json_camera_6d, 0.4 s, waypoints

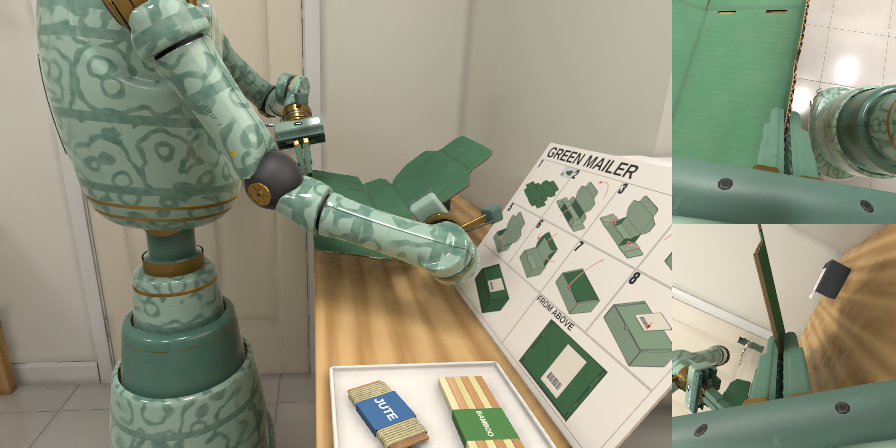R 186 -38 821, 11 -39 91, 61 75 25, 3. L -66 -119 963, 17 94 -28, -98 18 0, 3. Base. Camera 346, 0 -96 -29
{"right": {"position": [0.186, -0.038, 0.821], "rotation": [0.782, -0.535, -0.319, 0.614, 0.749, 0.249], "gripper": 0.003}, "left": {"position": [-0.066, -0.119, 0.963], "rotation": [-0.048, -0.281, -0.959, -0.984, 0.180, -0.004], "gripper": 0.003}, "base": [0.000, 0.000, 0.000]}

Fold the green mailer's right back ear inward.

{"right": {"position": [0.129, -0.075, 0.808], "rotation": [0.306, -0.851, -0.428, 0.952, 0.273, 0.139], "gripper": 0.000}, "left": {"position": [-0.059, -0.100, 0.969], "rotation": [-0.118, -0.269, -0.956, -0.951, 0.307, 0.031], "gripper": 0.000}, "base": [0.000, 0.000, 0.000]}
